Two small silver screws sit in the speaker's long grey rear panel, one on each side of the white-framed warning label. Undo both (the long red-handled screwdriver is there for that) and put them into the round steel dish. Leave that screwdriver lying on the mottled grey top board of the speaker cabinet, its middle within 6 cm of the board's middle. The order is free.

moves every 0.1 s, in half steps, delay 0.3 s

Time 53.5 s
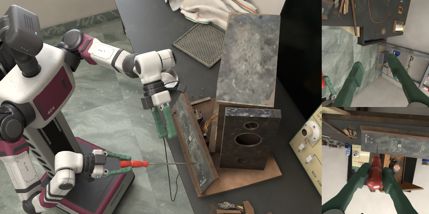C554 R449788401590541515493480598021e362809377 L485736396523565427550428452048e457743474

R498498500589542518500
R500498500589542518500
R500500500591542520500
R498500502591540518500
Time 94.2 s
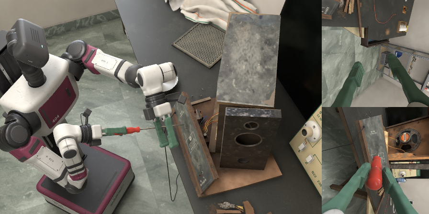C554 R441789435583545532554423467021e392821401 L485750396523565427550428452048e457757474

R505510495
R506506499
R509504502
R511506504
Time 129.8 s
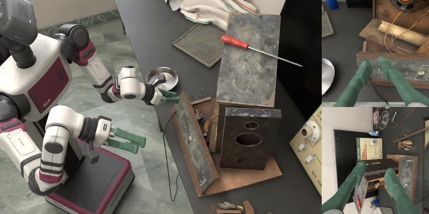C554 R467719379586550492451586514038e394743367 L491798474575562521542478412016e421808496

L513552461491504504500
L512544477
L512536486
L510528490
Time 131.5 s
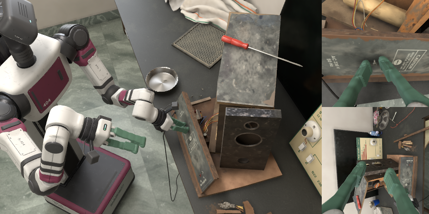C554 R467719379586550492451586514038e394743367 L499819454571570506537470412016e423806493

L504504501500500500492
L504504501500500500492
L504504501500500500492
hold
L504502501500500500486
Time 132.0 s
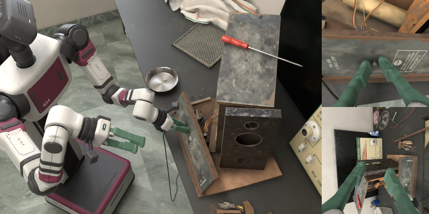C554 R467719379586550492451586514038e394743367 L499819454572570506537470412016e423806493

hold
hold
hold
hold
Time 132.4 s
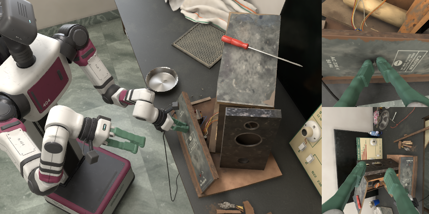C554 R467719379586550492451586514038e394743367 L499819454572570506537470412007e423806493

hold
hold
hold
L494498499
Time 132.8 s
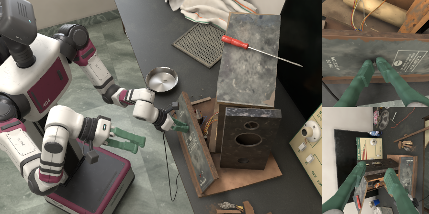C554 R467719379586550492451586514038e394743367 L499819454572570506537470412007e423806493

L487492498
L482482503
L480470512
L477454529497496496500
L476442545497490494500
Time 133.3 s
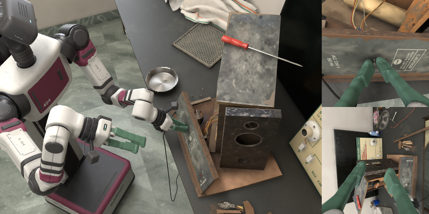C554 R468719379586550493451586514038e394743367 L498818454572570506537470412006e422807492

L474444566499486492500
L473454582501482492500
L473474597505478493500
L478494602509476494500
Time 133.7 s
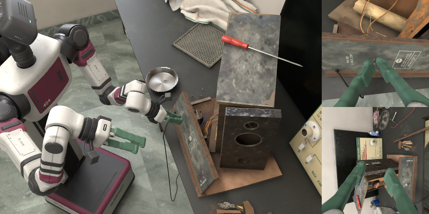C554 R467719379586550493451586514038e394743367 L493809460573568507538467414006e419808493

L483510605513476494500
L487522604517476495500
L486534602520478498500
L486540598522480500500
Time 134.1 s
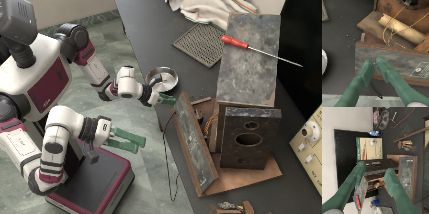C554 R467719379586550493451586514038e394743367 L487802480575563519548466419006e417811502

L485542596523482502500
L481542595523484504500
L476544592523486506500
L474542588523488506500
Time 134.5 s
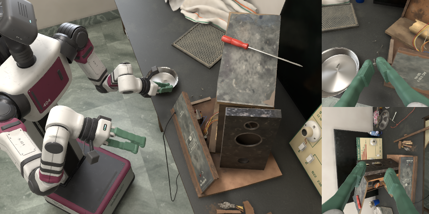C554 R467719379586550493451586514038e394743367 L484809502572558539560476424006e410815517

L477534571520490507500
L481524552513494506500
L489514527507496505500
L496504509
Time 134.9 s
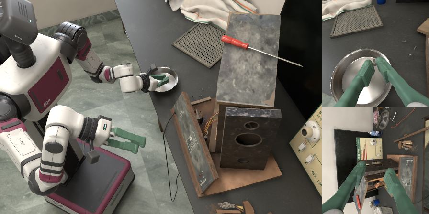C554 R467719379586550493451586514038e394743367 L479819523565552556569492428006e403814532

hold
L500500498
hold
L500502500
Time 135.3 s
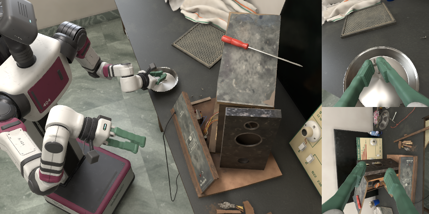C554 R467719379586550492451586514038e394743367 L476822530561550561571499430006e400813537

L497514507495500505500
L492526514490500510500
L491528516488500512500
L492526514488500512500
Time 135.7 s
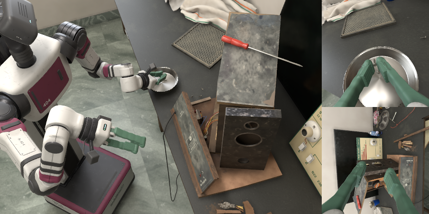C554 R467719379586550492451586514038e394743367 L476822530561550561571499430006e400813537

L494522511490500510500
L493516507493502507510
L496508503
L498502500498500502500
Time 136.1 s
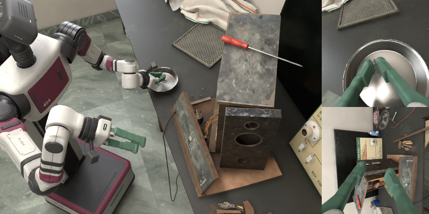C554 R467719380586550493451586513038e394743367 L475828533557559557571499430006e404809547

L500500500
hold
hold
hold
